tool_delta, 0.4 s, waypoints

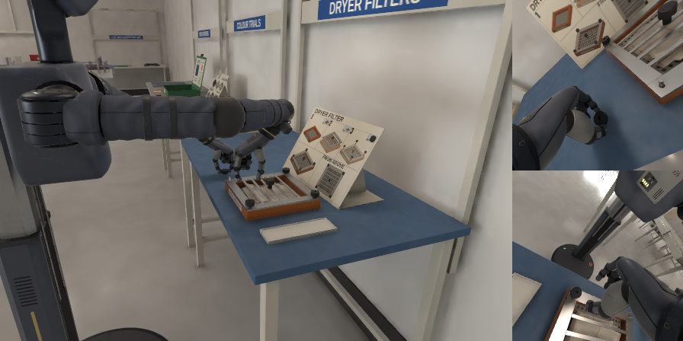R -21 389 966, 0 100 0, -97 0 -23, 27, tips 14 17 124, 15 76 125, 6 43 74, -10 41 65, -22 39 60. L -127 491 1295, 1 100 0, -94 1 -33, 14, tips 15 -27 124, 15 -68 125, 6 -43 68, -10 -41 60, -22 -40 55. Base. Camera 1388, 0 36 93, 100 0 0

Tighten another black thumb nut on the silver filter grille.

R503501511500500501501t500500500i500500500m500500500r500500500l501499500 L514501457499500481486t501494499i501506499m500499499r499499498l500500499 B500500500
